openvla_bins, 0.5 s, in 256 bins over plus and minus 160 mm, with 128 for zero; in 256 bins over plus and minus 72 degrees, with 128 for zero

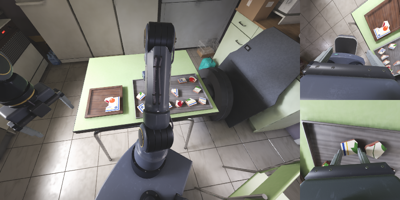R 6 -118 878, 0 57 82, 94 -27 19, 49. L -321 63 403, 0 57 82, 49 -72 49, 110. Base. Head -60 55. Camera 686, 0 -57 -82

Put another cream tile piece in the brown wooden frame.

126 118 111 128 126 124 88 128 128 128 128 128 128 255 128 128 128 128 128
